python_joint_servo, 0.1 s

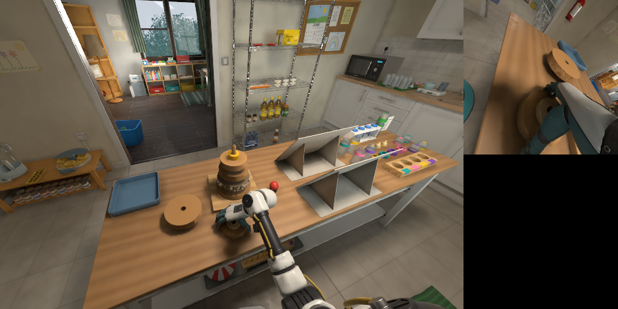R joints 11 9 100 42 -88 -55, 450 -178 16, 1 3 -100, 47 88 3, 96, tips 18 -22 118, 21 115 119, 4 116 120, -13 116 117, -28 111 98. Torso joints 389. Base. Head -20 36. Camera 81 -33 706, 75 -28 -60, -34 -94 0
arm.servo_j([0.196, 0.153, 1.740, 0.733, -1.543, -0.954])
arm.gripper.move(0.096)
arm.move_thumb(0.018, -0.022, 0.118)
arm.move_index(0.021, 0.115, 0.119)
arm.move_middle(0.004, 0.116, 0.120)
arm.move_ring(-0.013, 0.116, 0.117)
arm.move_little(-0.028, 0.111, 0.098)
torso.move(0.389)
base.move(0.000, 0.000, 0.000)
head.move(-0.350, 0.627)

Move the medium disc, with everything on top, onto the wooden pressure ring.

arm.servo_j([0.198, 0.158, 1.763, 0.738, -1.561, -0.937])
arm.move_thumb(0.015, -0.022, 0.118)
arm.move_little(-0.028, 0.112, 0.097)
